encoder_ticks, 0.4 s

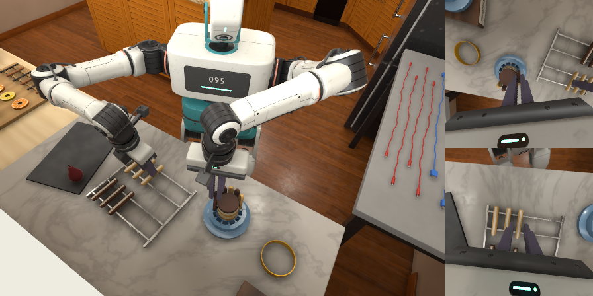R joints 97 45 -84 107 -70 99 -88, 387 -167 940, -19 10 -98, 46 89 0, 27. L joints 129 14 -117 81 -50 83 54, 476 57 1016, 0 0 -100, -2 -100 0, 9. Torso joints 287. Base. Camera 812 98 1618, -63 -6 -77, -15 99 5
3155,2559,1090,3262,1256,3171,1049,27,3516,2202,719,2966,1481,2993,2666,9,287,0,0,2048

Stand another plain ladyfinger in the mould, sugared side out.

3122,2562,1077,3289,1225,3138,1061,27,3517,2206,718,2977,1479,2988,2671,7,287,0,0,2048
